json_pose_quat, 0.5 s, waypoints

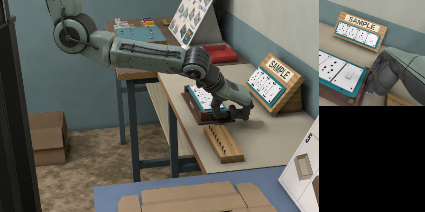R 579 85 15, -8 33 -94, 97 23 0, 9, tips 23 36 129, 24 76 130, 8 53 90, -14 49 79. Base. Camera 528 -1388 619, -10 93 -36, 99 9 -4
{"arm": {"position": [0.579, 0.085, 0.015], "rotation": [0.136, -0.610, -0.773, -0.108], "gripper": 0.009, "thumb": [0.023, 0.036, 0.129], "index": [0.024, 0.076, 0.130], "middle": [0.008, 0.053, 0.090], "ring": [-0.014, 0.049, 0.079]}, "base": [0.000, 0.000, 0.000]}

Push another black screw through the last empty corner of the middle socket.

{"arm": {"position": [0.580, 0.085, 0.008], "thumb": [0.023, 0.037, 0.129], "index": [0.024, 0.076, 0.131], "middle": [0.008, 0.053, 0.089], "ring": [-0.014, 0.049, 0.080]}}
